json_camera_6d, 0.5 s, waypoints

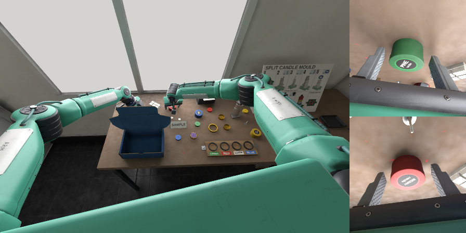R -17 -66 920, -7 31 95, -98 16 -12, 75. L -188 -9 876, 47 55 69, 0 -79 62, 74. Base. Head -12 52. Camera 708, 0 -61 -79
{"right": {"position": [-0.017, -0.066, 0.920], "rotation": [0.188, 0.937, -0.294, -0.980, 0.157, -0.125], "gripper": 0.075}, "left": {"position": [-0.188, -0.009, 0.876], "rotation": [-0.884, 0.287, 0.369, 0.002, -0.786, 0.618], "gripper": 0.074}, "base": [0.000, 0.000, 0.000], "head": [-0.211, 0.907]}

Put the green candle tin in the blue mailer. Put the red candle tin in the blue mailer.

{"right": {"position": [-0.018, -0.066, 0.920], "rotation": [0.187, 0.937, -0.296, -0.980, 0.156, -0.125], "gripper": 0.045}, "left": {"position": [-0.189, -0.009, 0.875], "rotation": [-0.884, 0.285, 0.371, 0.003, -0.789, 0.614], "gripper": 0.045}, "base": [0.000, 0.000, 0.000], "head": [-0.210, 0.907]}
